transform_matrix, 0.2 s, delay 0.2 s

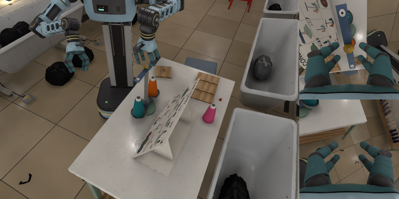R 543 -108 251, 63 17 -76, 63 -69 36, 50, tips 18 -33 131, 19 33 131, -19 33 131, -19 -33 131. L 580 238 336, 1 -1 -100, -58 -81 1, 45, tips 19 31 131, 19 -31 131, -19 -31 131, -19 31 131. Base. Camera 1357 250 942, -67 1 -74, -2 100 3
right matrix: 0.459 0.630 0.626 0.543 0.707 -0.686 0.172 -0.108 0.538 0.364 -0.760 0.251; gripper: 0.050; thumb: 0.018 -0.033 0.131; index: 0.019 0.033 0.131; middle: -0.019 0.033 0.131; ring: -0.019 -0.033 0.131
left matrix: 0.814 -0.581 0.006 0.580 -0.581 -0.814 -0.014 0.238 0.013 0.007 -1.000 0.336; gripper: 0.045; thumb: 0.019 0.031 0.131; index: 0.019 -0.031 0.131; middle: -0.019 -0.031 0.131; ring: -0.019 0.031 0.131
base: 0.000 0.000 0.000

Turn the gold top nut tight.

right matrix: 0.458 0.630 0.627 0.543 0.707 -0.686 0.172 -0.108 0.538 0.365 -0.760 0.251; middle: -0.019 0.034 0.131; ring: -0.019 -0.034 0.131
left matrix: 0.817 -0.577 -0.002 0.579 -0.577 -0.817 0.002 0.239 -0.002 0.000 -1.000 0.335; gripper: 0.046; middle: -0.019 -0.032 0.131; ring: -0.019 0.032 0.131
